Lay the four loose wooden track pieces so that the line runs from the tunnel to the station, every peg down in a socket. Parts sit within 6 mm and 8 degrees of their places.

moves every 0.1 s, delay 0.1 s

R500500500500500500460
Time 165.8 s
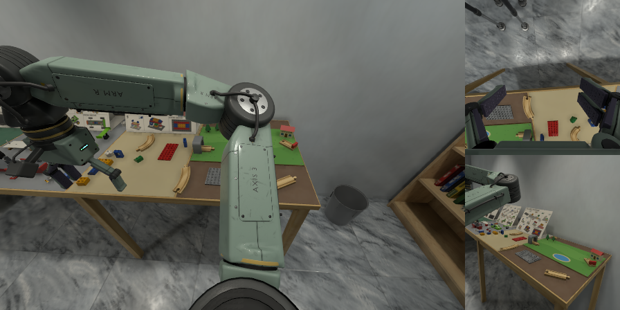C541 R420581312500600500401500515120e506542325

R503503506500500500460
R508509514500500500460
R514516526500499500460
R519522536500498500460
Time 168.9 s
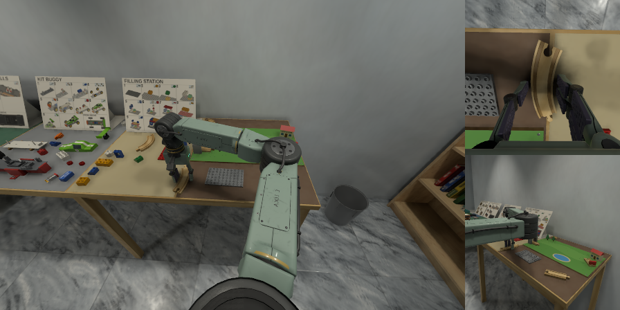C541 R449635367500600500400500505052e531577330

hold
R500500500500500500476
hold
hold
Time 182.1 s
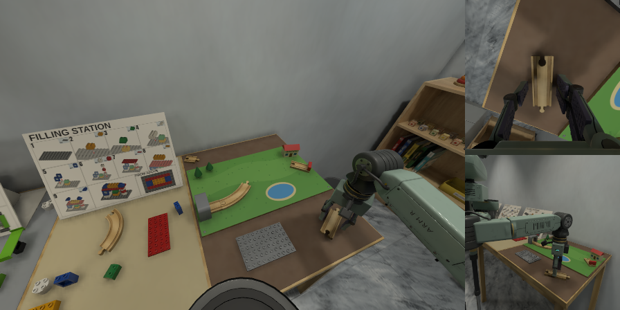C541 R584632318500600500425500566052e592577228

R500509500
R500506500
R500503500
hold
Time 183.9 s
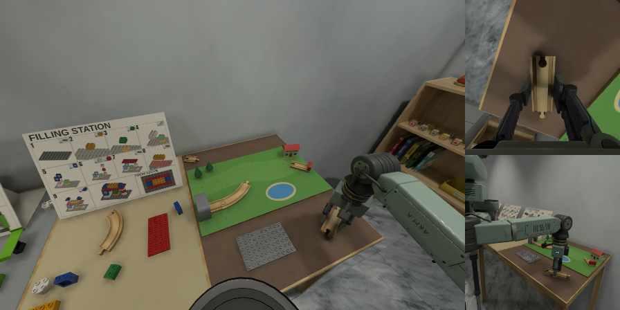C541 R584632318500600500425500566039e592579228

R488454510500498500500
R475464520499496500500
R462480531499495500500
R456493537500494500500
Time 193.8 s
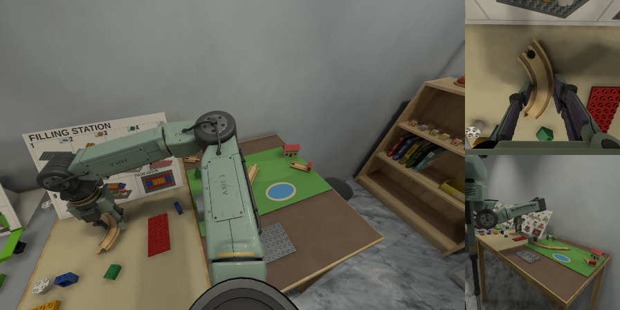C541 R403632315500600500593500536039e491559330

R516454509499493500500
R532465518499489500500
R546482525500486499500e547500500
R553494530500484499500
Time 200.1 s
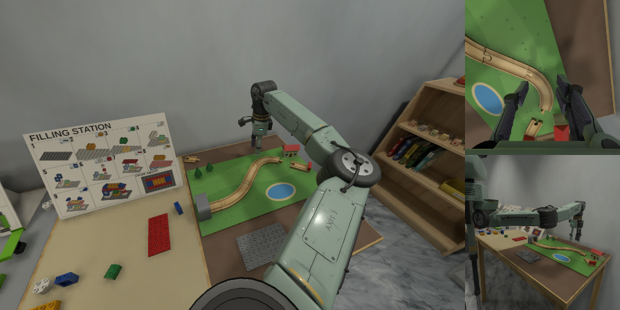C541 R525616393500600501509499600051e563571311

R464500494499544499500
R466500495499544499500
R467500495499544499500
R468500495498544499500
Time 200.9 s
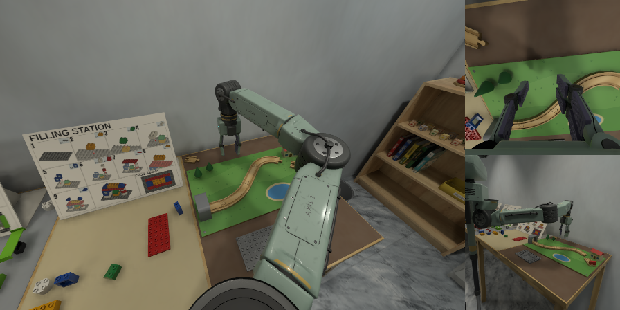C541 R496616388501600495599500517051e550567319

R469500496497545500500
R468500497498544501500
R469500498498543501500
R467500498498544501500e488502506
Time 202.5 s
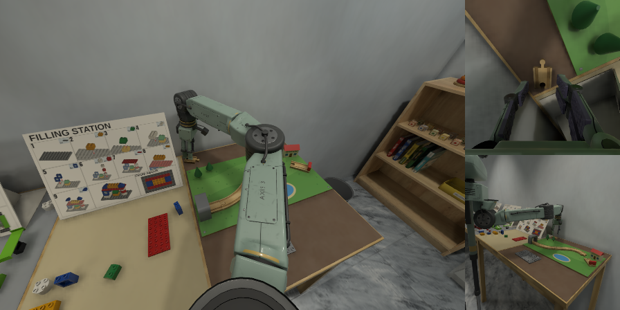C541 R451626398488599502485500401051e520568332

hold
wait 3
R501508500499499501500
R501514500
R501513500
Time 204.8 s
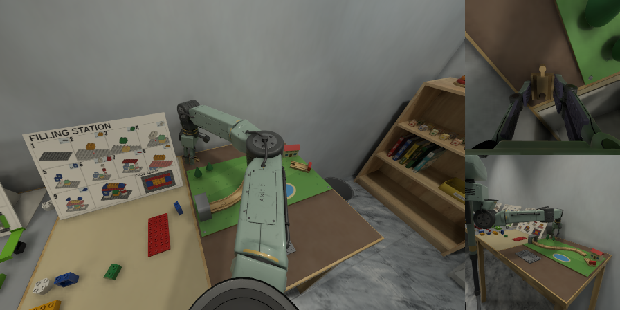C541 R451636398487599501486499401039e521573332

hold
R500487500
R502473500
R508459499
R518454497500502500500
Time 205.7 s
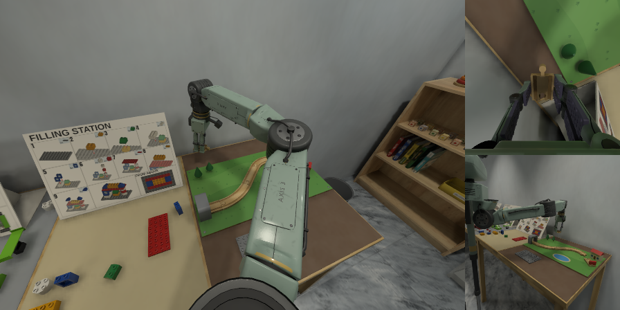C541 R469615396488599503481501402039e533563327

R560500491499505500500e543503478
R560500491499506500500
R561501492499506500500
R562501492499506500500
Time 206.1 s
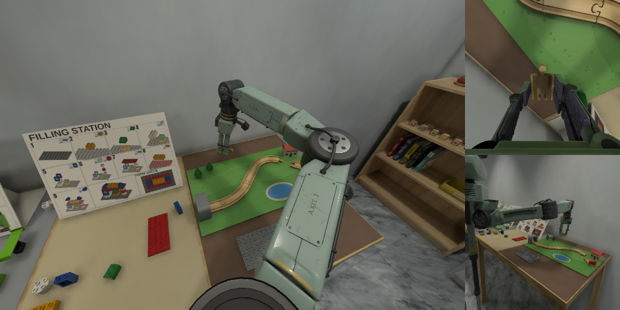C541 R495615392488599503472500404039e552562317

R561501491499506500500
R561500491500506499500
R561500492500505499500
R559500492500505500500
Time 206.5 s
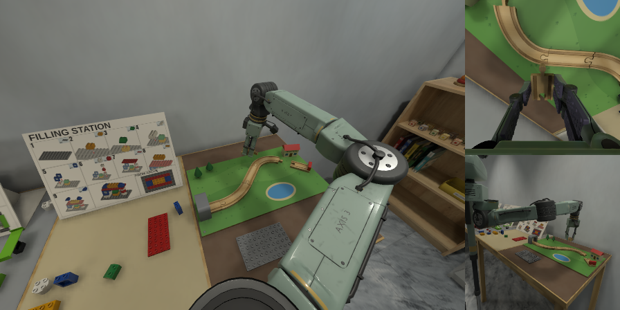C541 R522615388488599504464500407039e566562305

R556501492500504500500
R549501493500503499500
R535501495
R524502497
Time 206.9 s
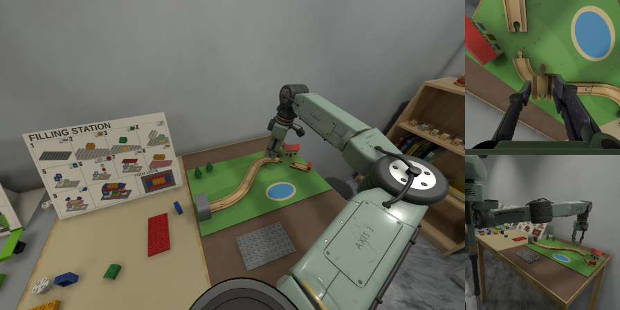C541 R545615385488599505459500409039e574563296

R513503499
R505503500
hold
hold
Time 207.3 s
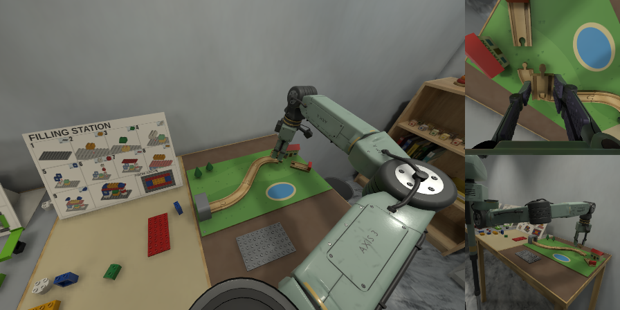C541 R550616385489599505459500409039e576564294

hold
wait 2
R510502504
R521505509
R526509512
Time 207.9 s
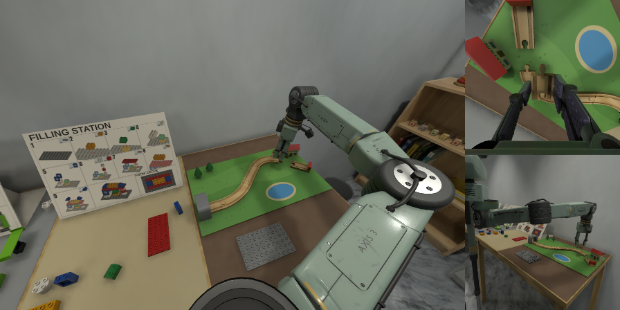C541 R553617386489599505459500409039e576564294

R526513512500501500500
R521517509
R512519505
R505518502
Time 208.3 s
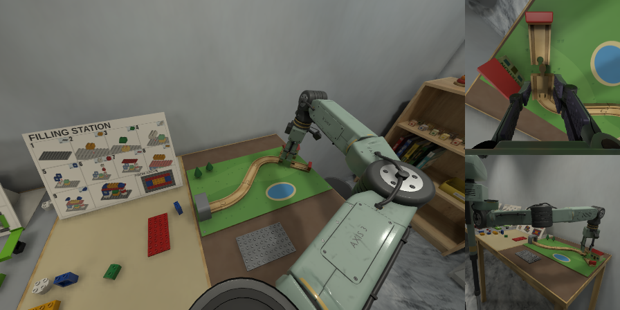C541 R562623390488599504459499409039e574568297

R501516500
R500510500
R500504500
R500501500
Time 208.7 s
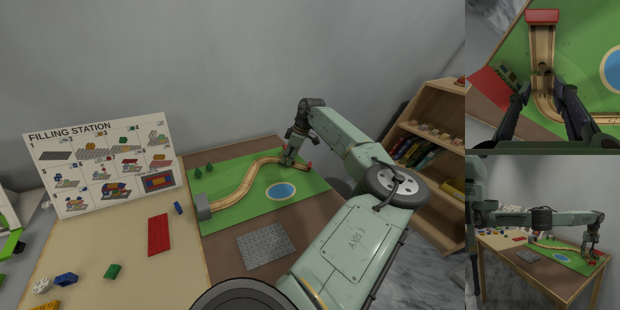C541 R563629390489599505458500409039e575571297

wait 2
R500501500
R500502500
R500502500
R500502500
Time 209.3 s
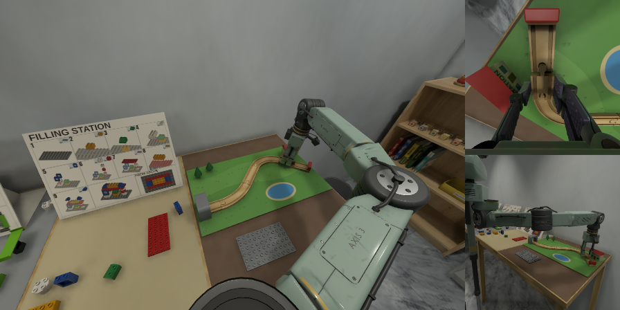C541 R563629390489599505458500409039e575571297

hold
R500501500
R500501500
R500502500
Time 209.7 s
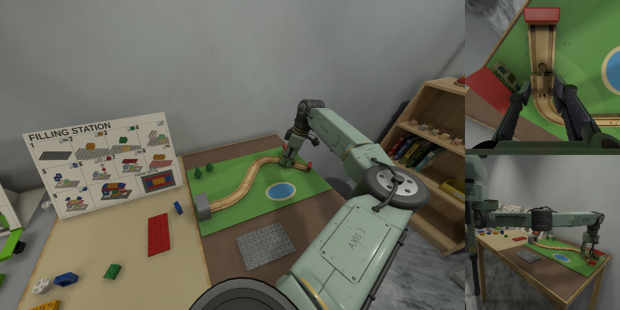C541 R563630390489599505458500409039e575571297

hold
R500501500
R500502500
R500504500
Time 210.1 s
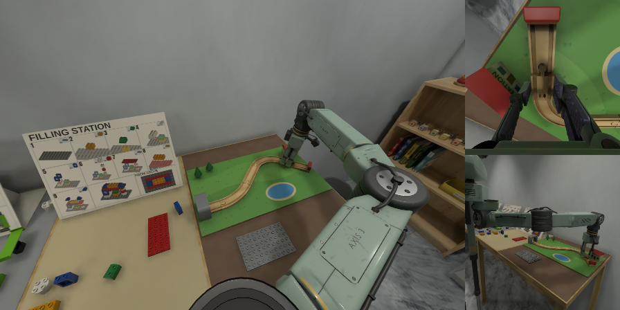C541 R563631390489599505458500409039e575572297

R500505500e501506500
R500505500
R500504500
R500503500
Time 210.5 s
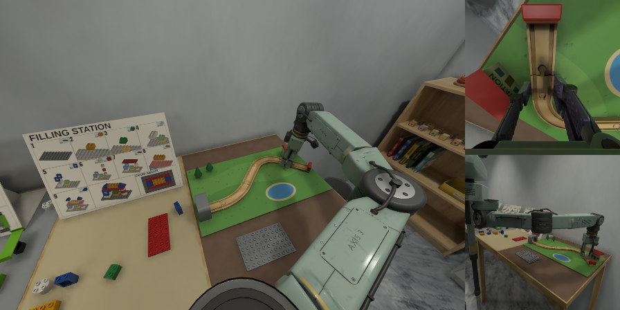C541 R563633390489599505458500409039e575574297

hold
hold
R500501500
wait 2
R500501500500499500510
R500501500500499500507
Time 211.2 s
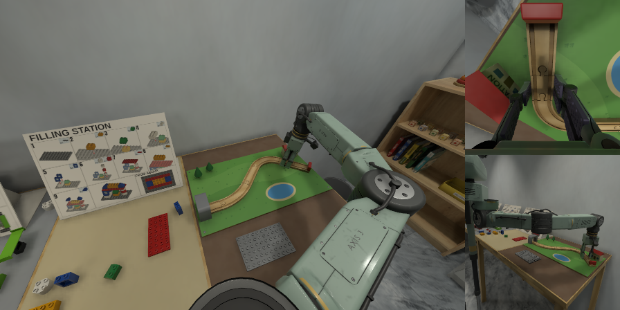C541 R563634391488599505458500409039e575574297

hold
hold
R500494501
R500484501
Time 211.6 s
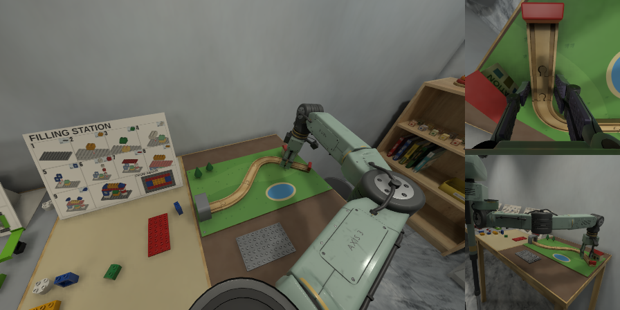C541 R563634390488599505459499409046e575574297

R500470500500500500534
R499457499
R495449495
R488449488
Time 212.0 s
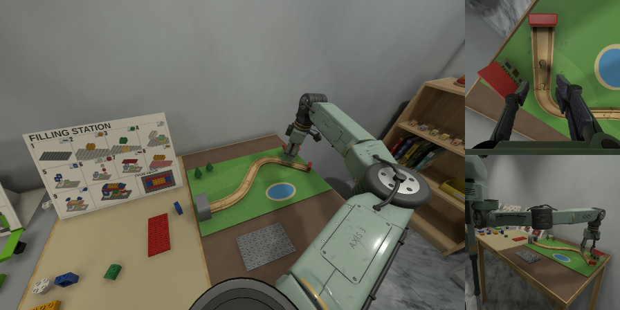C541 R563622391488599505459500409053e574568298

R482456479
R476464473
R474471472
R476478475
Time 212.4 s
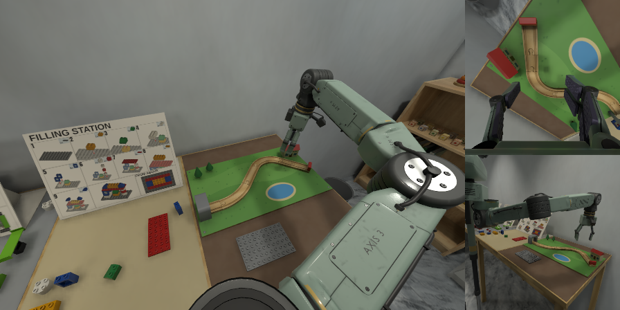C541 R555602382489599505459500409080e576558291

R481484480
R487489486
R492494491
hold
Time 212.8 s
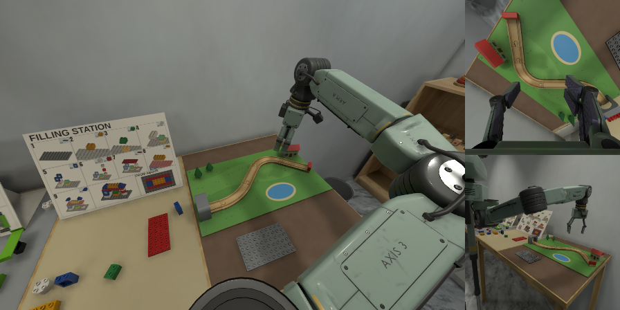C541 R547594374489599505459500409080e578553285

hold
hold
hold
hold
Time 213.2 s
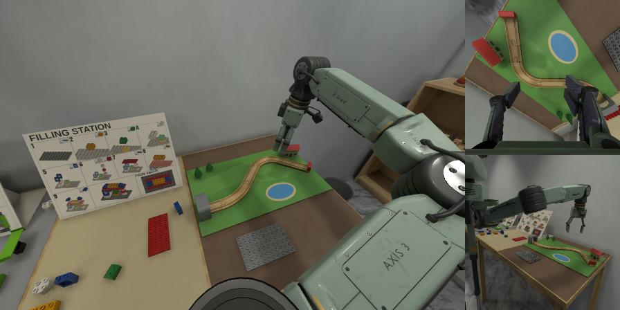C541 R546594373489599505459500409080e578552285

hold
hold
hold
hold
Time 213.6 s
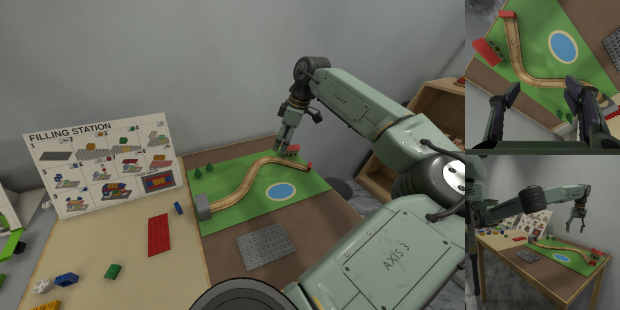C541 R546594373488599505459499409080e578552285

hold
hold
hold
hold
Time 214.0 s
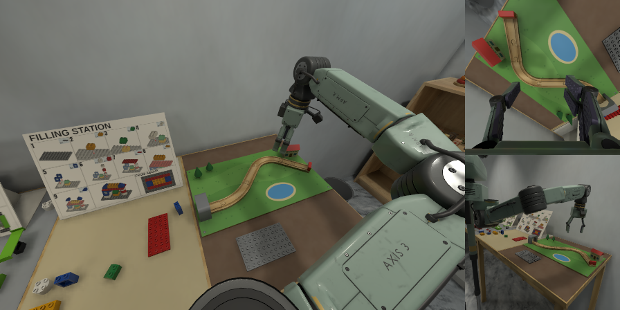C541 R546594373488599505459499409080e578552285

done
